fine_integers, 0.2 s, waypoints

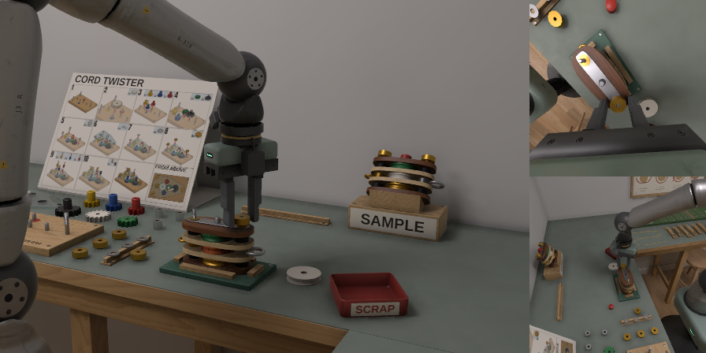R 401 -167 104, 0 0 -100, 86 -51 0, 35. Camera -512 -651 435, 87 42 -25, 44 -90 1
40081,-16701,10353,-27252,-15565,-49,3518

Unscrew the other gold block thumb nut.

40083,-16692,10356,-30216,-8512,-60,3518
